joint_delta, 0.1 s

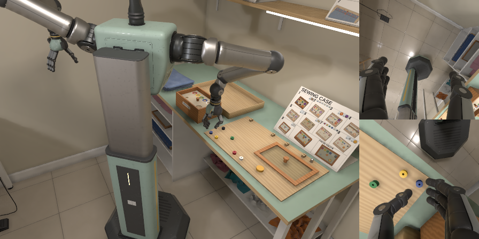R joints 69 75 -113 129 -56 -29 49, 275 -328 69, 0 2 -100, 7 100 2, 29, tips 0 -24 145, 23 23 146, 0 23 146, -23 23 146. L joints 43 138 -52 135 -66 24 -101, 198 526 370, 1 0 -100, 90 -43 1, 126, tips 0 76 145, 23 -74 147, 0 -74 147, -23 -74 147. Torso joints 859. Base. Camera -931 -437 917, 80 20 -56, 26 -97 2

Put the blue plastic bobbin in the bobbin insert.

R492493498489511498493501t500500500i500500501m500500500r500500501 L499499501500500500501500 B500500500
